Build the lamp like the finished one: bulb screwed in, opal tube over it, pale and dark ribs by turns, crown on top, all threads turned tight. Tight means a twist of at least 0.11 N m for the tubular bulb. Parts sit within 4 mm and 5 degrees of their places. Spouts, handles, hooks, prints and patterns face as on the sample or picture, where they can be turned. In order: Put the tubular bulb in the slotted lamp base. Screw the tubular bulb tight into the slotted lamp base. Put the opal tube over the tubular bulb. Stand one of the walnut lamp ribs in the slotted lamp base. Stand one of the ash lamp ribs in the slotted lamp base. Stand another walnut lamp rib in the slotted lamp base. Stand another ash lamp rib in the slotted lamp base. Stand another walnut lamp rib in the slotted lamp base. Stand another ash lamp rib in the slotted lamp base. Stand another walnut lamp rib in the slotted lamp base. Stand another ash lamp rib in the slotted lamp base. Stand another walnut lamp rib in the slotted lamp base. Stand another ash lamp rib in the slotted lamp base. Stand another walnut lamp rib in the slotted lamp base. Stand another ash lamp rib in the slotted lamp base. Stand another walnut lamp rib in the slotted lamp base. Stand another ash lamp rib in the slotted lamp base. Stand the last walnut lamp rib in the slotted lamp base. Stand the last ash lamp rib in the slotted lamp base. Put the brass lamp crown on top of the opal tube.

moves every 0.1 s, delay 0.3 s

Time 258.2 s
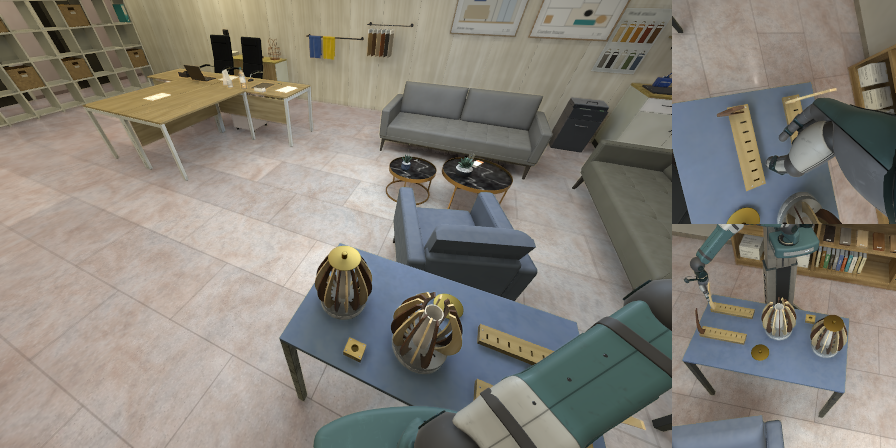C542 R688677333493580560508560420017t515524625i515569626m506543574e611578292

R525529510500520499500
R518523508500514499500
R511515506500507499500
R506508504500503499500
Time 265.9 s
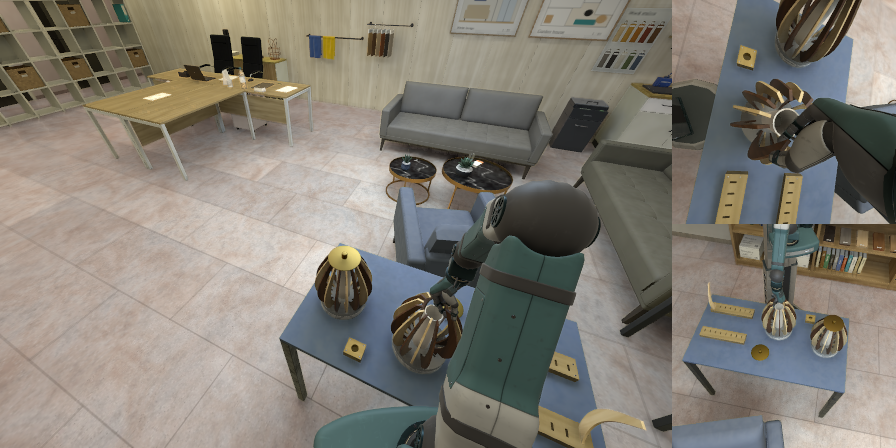C542 R587682351534580450455560566004t515533624i515562625m506541563e564553310

R500503499
R499503499
R499502500
R499502501
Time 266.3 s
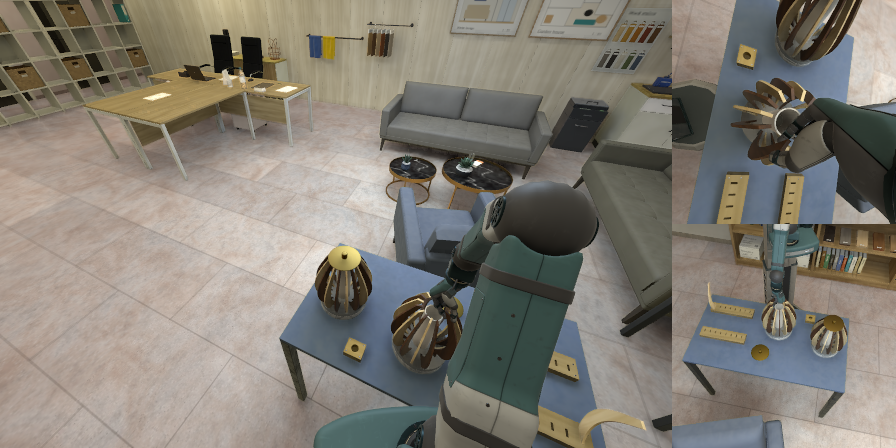C542 R587683350533580450456560567004t515533624i515562625m506541563e564553310

R500502501
hold
R500502500
R500502500
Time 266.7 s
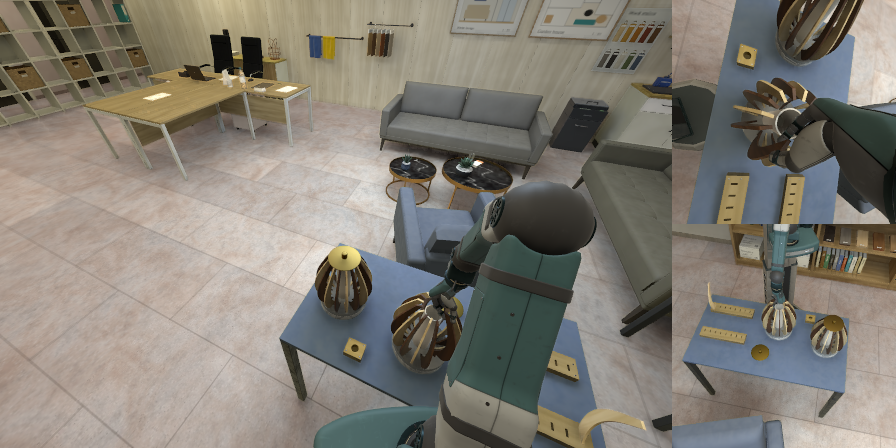C542 R587684350533580450456560567004t515533624i515562625m506541563e564554311

R500503499
R501503499
R502504497
R502503496
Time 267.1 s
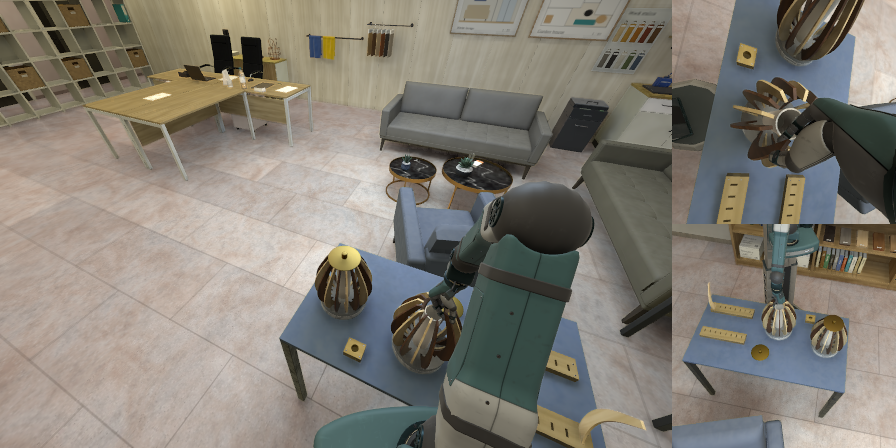C542 R587685350533580450456560567004t515533624i515562625m506541563e565554312

R502503496
R503503497
R502505497
R502505498500499500500
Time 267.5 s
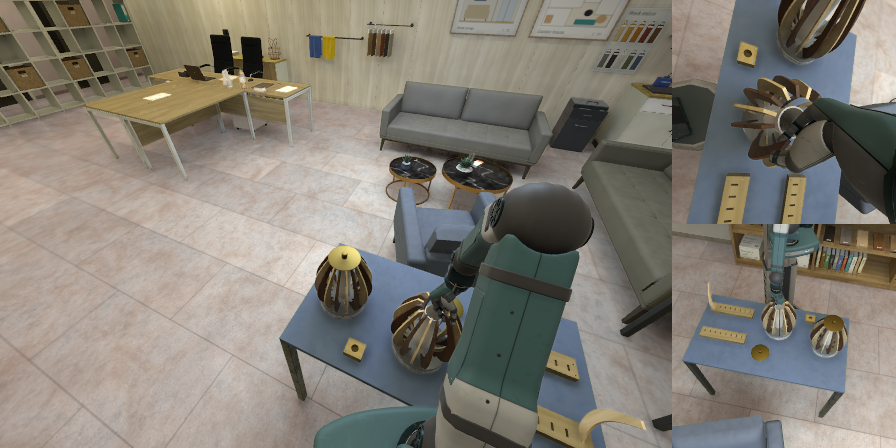C542 R587687349533580450456560567004t515533624i515562625m506541563e565555312

R501504499
hold
hold
Rt501512496i502488496
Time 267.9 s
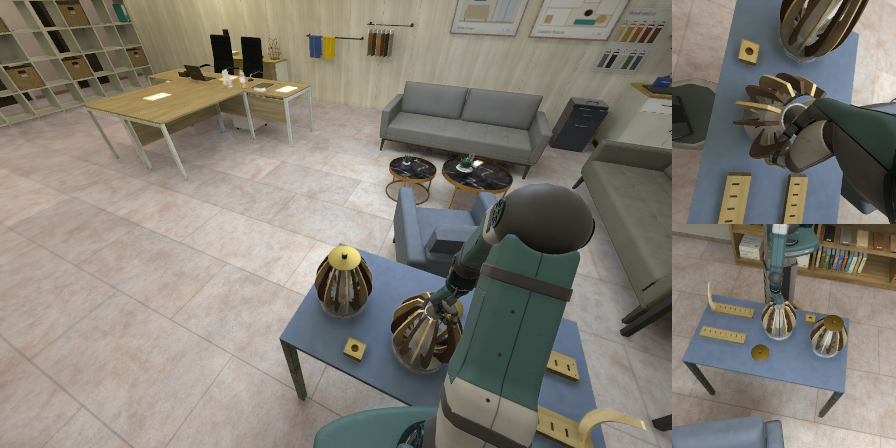C542 R588689348534580450456560566004t515533624i515562625m506541563e566556313

R500499499t501506499i501494499
R500498500t500499500i500501500
R500496500t500498500i500502500
R500495501t500496500i500504500
R499493502t500493500i500506500m500501503
